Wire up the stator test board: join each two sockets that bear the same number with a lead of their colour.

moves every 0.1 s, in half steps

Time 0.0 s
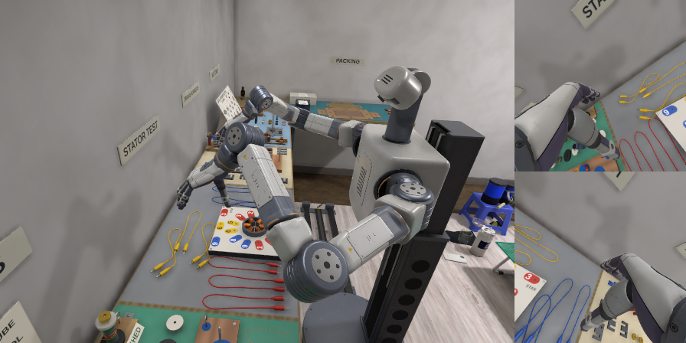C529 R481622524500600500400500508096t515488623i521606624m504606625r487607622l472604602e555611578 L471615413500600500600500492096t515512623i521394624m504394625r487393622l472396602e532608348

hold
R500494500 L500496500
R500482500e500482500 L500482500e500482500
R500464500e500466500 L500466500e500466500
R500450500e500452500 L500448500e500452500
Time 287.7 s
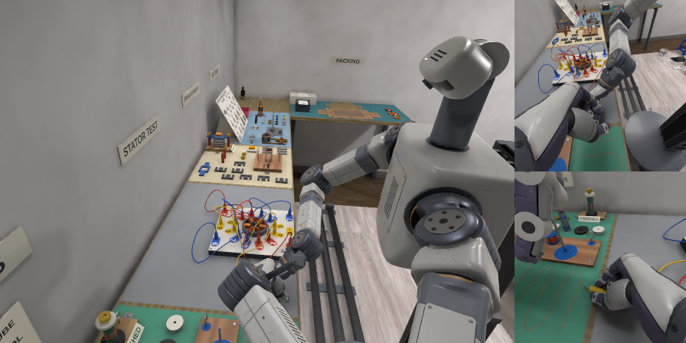C529 R510684381490578439401500517001t517534625i516558625m506544574r490540566l479539559e562640486 L522648369549587509518500402008t515469625i515437625m506457574r490460566l479461559e540599270

R500506500t500519493i503483494
R500496502502498502500i503484494m500500497r500500497
R501476504505498503500m500500497r500500497l501500498
R501448504509492506500t500517494m500500497l500500498
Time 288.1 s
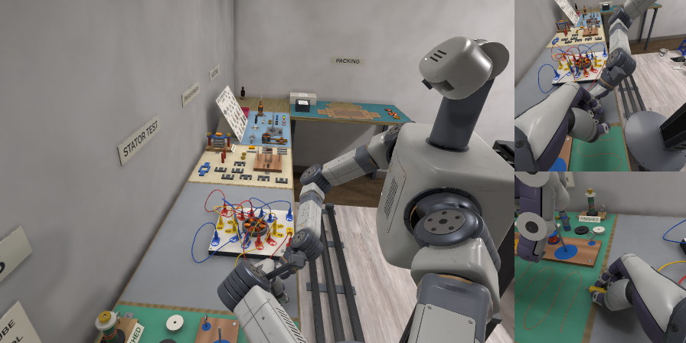C529 R511683381490579440401499516000t516536624i517557625m507544570r491540562l479539556e561639487 L522648369549587509518500402008t515469625i515437625m506457574r490460566l479461559e540599270

R503422504517486513500t501511496i501489496m500500497r500500497l500500498e462452512
R484400512525478519500t500507498i500493498m500500497r500500497l500500498e443422518
R452376524534470526500t501507498m500500497l500501498e430386525
R428364544539466531500t501509497i501491497m500500497r499501498e435360538
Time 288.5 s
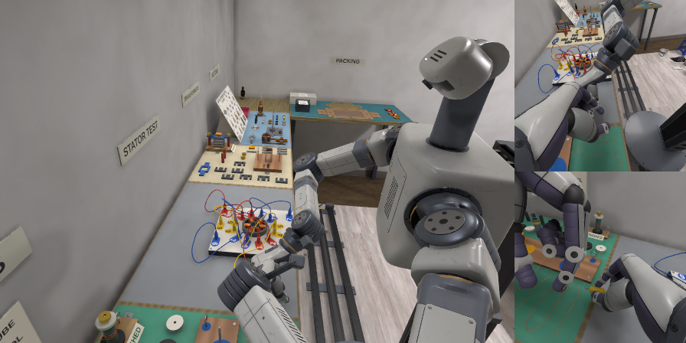C529 R507665384487586451401486502000t515536624i516558626m507544567r491540559l479539553e552625490 L522648369549587509518500402008t515469625i515437625m506457574r490460566l479461559e540599270

R427360562542464532500i501491497m500500497l500501499e456346552
R445386589541464530500t501508498i501492497m500501498l500501499e493356573
R464418618539464531500r500501499e534376593
R483456641539464531500l500501499e569406604
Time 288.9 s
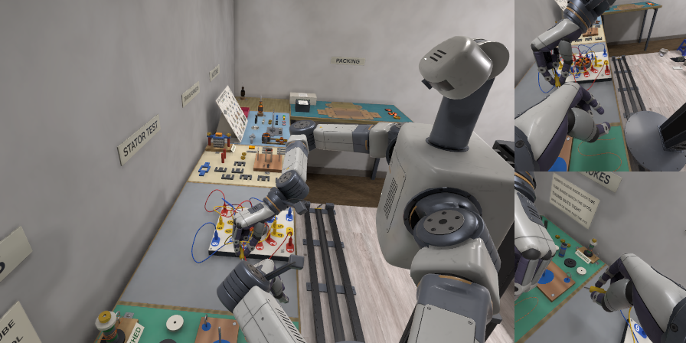C529 R495642401477593472409469472001t516535624i516558625m507545564r490541558l479541552e549598503 L521648369549586509518500402008t515469625i515437625m506457574r490460566l479461559e540599270

R497478648540464533500i501493498r500501499e591424603
R511490647542462532500r500502499
R524494642541462530500
R538494639541464530500
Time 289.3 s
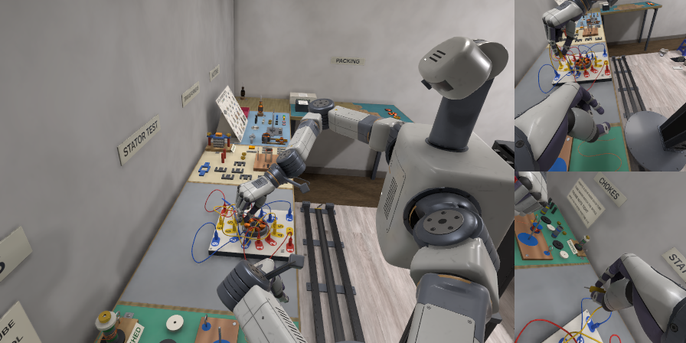C529 R496639430462592490428464441001t516536625i516558626m507545564r490543557l478541551e568584522 L521648369549587509518500402008t515469625i515437625m506457574r490460566l479461559e540599270

R551494636541464530500e638454565
R562496630539464531500e644454551
R570498618537466529500i501491497
R570502600534470526500t501510496i502489496m500500499
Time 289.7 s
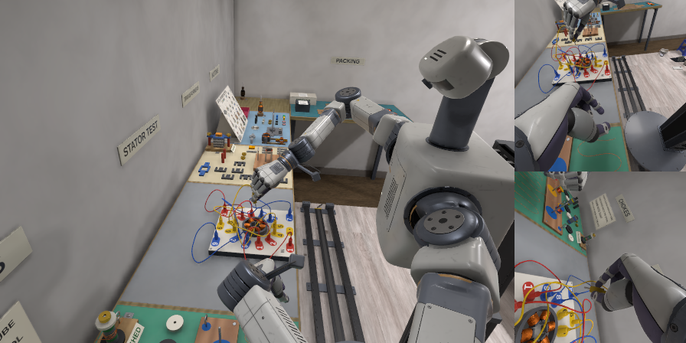C529 R507637456444583502451469418001t516536625i516558626m507545564r490543557l478541551e596576533 L522648369549587509518500402008t515469625i515437625m506457574r490460566l479461559e540599270

R553510568526478519500t501512496i502487495
R535518538517486511500t502514495i503486495e556504504
R521524522511492506500t502515495r500500499e533512503
R521524520511492506500t501509497i501492497l500501499e533510503
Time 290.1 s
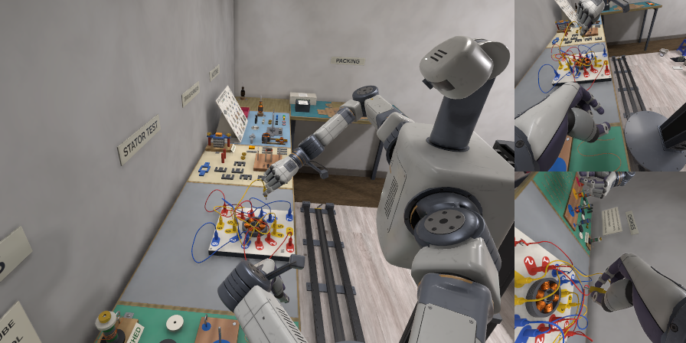C529 R514639466436576506464476410000t516536624i517557625m507545563r490543557l478541551e611576534 L522648369549587509518500402008t515469625i515437625m506457574r490460566l479461559e540599270

R523522522512492508500t501507498i500493498e533508501
R525522521510492508500e533510499
R525522521509490506500r499500500l501499501e535514499
R520522518509490506500m500500501e533518499
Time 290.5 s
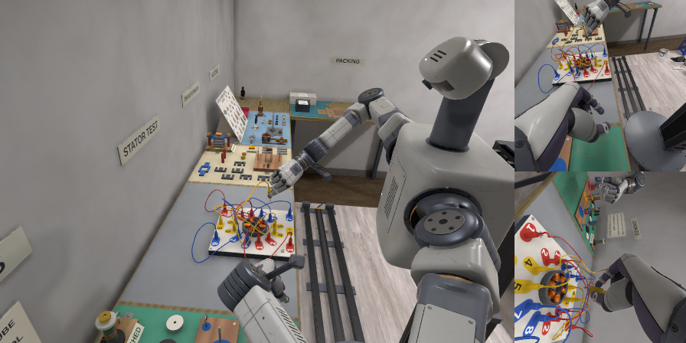C529 R519643470431572507470481407001t516536624i516558626m507545563r490543556l478542551e618578534 L522648369549587509518500402008t515469625i515437625m506457574r490460566l479461559e540599270

R517524511509492506500e523520501
R515528503509492506500
R516528497508494507500
R514528497508494507500
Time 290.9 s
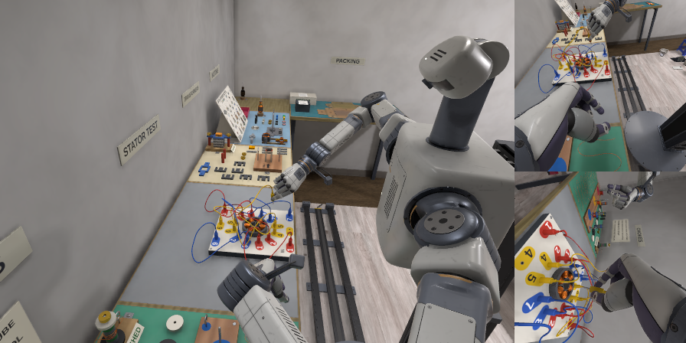C529 R522648472428569507476485404001t516536624i516558626m507545564r489543556l478541551e621582534 L522648369549587509518500402008t515469625i515437625m506457574r490460566l479461559e540599270

R516528497507494505500
R514526497508492507500
R513528495508492507500
R514528497508494507500
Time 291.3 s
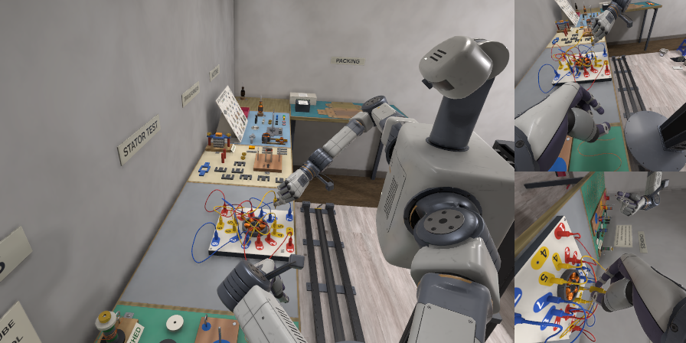C529 R525653471425566507481489402001t516536624i516558626m507545564r489543556l478541551e623586534 L522648369549587509518500402008t515469625i515437625m506457574r490460566l479461559e540599270

R513528495508494507500
R516530497507494505500
R517528494507494505500
R517522494505496505500
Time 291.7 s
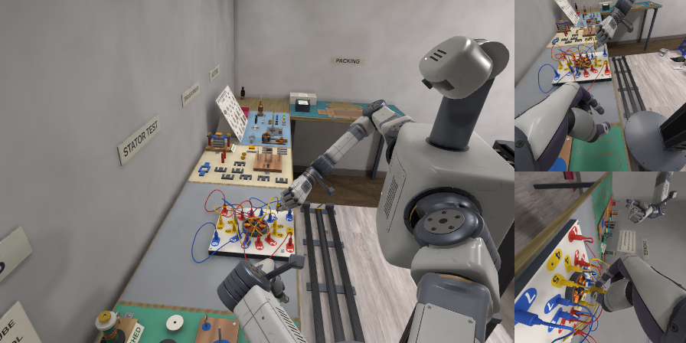C529 R527658470422563507486494401001t516536624i516558626m507545564r489543556l478541551e625590534 L522648369549587509518500402008t515469625i515437625m506457574r490460566l479461559e540599270

R519520494505496505500
R521520493
R521518493503496504500
R521520492505496503500
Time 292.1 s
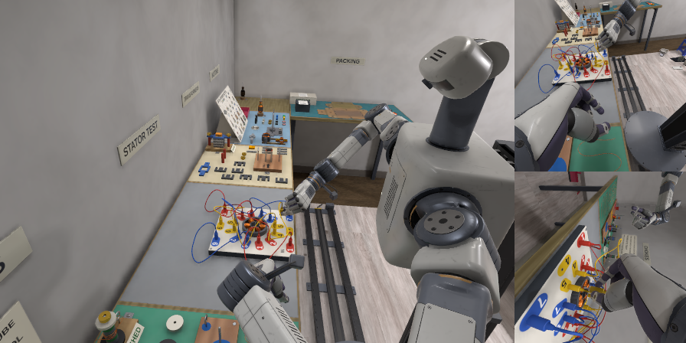C529 R531663469420560507489497401001t516536624i516558626m507545564r489543556l478541551e628593533 L522648369549587509518500402008t515469625i515437625m506457574r490460566l479461559e540599270

R519518494505496505500
R519520494505498505500
R521520493503496504500
R527526490502498502500
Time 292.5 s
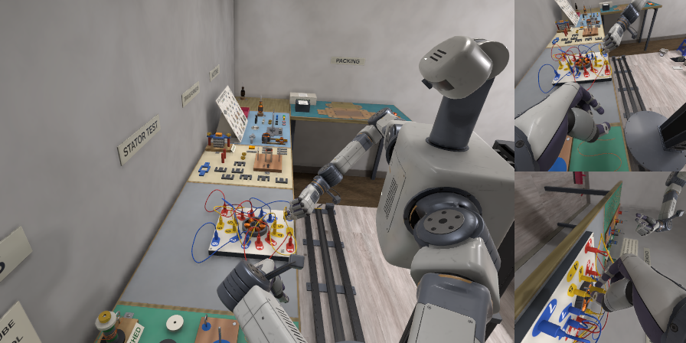C529 R535666468419558507491499400001t516536624i516558626m507545564r489543556l478541551e632597531 L521648369549587509518500402008t515469625i515437625m506457574r490460566l479461559e540599270

R534532489
R529526490
R515514495
R502502500
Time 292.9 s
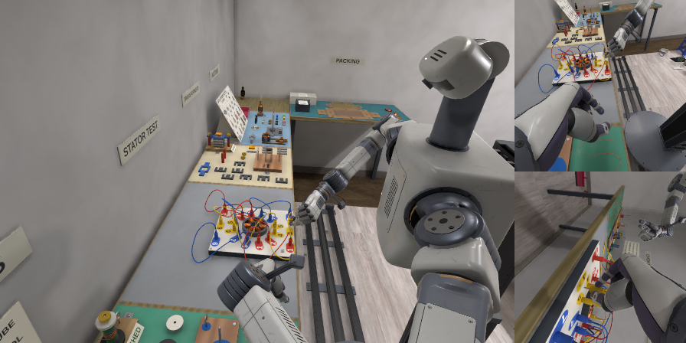C529 R540671466418557507492500400001t516536624i516558626m507545564r489543556l478541551e637601529 L522648369549587509518500402008t515469625i515437625m506457574r490460566l479461559e540599270

hold
hold
R500506500493500497500
R498512500487500497500
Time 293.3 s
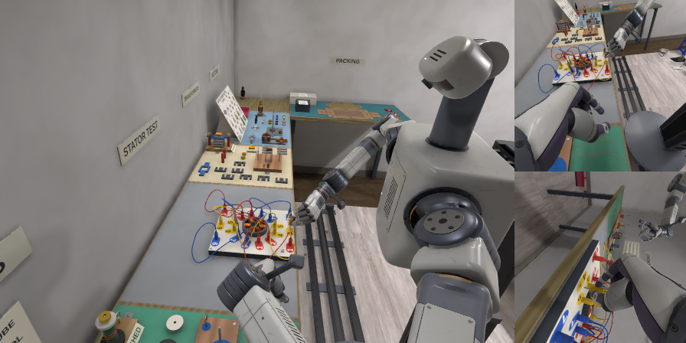C529 R540671466419558506492499400001t516536624i516558626m507545564r489543556l478541551e636601529 L522648369549587509518500402008t515469625i515437625m506457574r490460566l479461559e540599270

R498514502487500497500
R498512500
R500510500
R500508500
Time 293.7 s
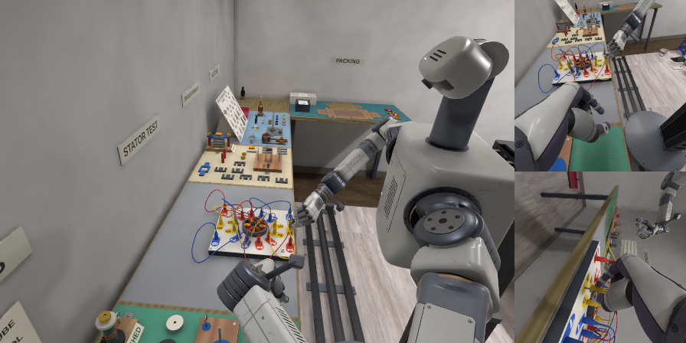C529 R540673466419559503492493401001t516536624i516558626m507545564r489543556l478541551e636603529 L522648369549587509518500402008t515469625i515437625m506457574r490460566l479461559e540599270

hold
R500506502
R498508502
R498508502t503508498i501491497
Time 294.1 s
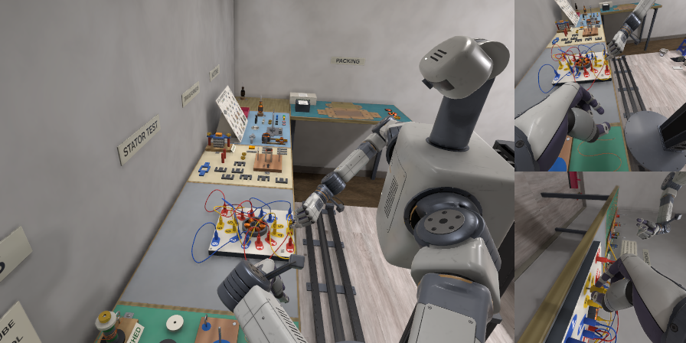C529 R540674466419559503492493401001t515536624i516558626m507545564r489543556l478541551e636603529 L522648369549587509518500402008t515469625i515437625m506457574r490460566l479461559e540599270

R498508502t504509497i502489496m500500499
R500508500t503511496i502488495
R500508500502500498500t503513496i503486495l500501500
Rt502511497i502490496
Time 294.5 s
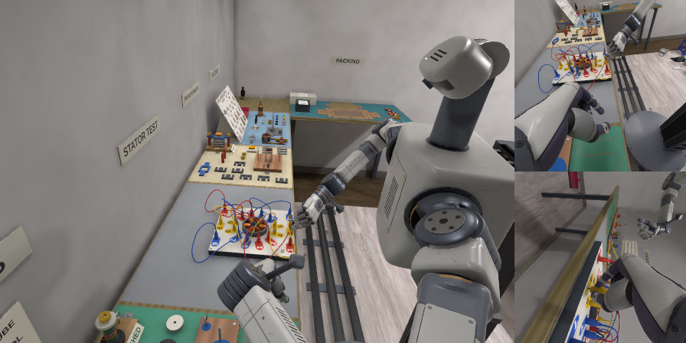C529 R540675466420559503492494401000t516536624i516557625m507545563r489543556l478541551e636604529 L522648369549587509518500402008t515469625i515437625m506457574r490460566l479461559e540599270

R498506502t501504499i500497499l500500499
Rt500499500i499501500l500499500
Rt501496500i499503500
hold
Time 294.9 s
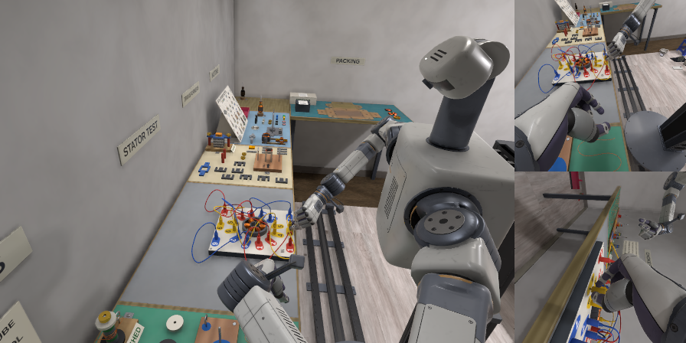C529 R540676466420560503492494400003t515534624i516559625m507545563r489543556l478541551e636604529 L522648369549587509518500402008t515469625i515437625m506457574r490460566l479461559e540599270

hold
Rt500499500
R497496496502500498500
R495492497503498495500
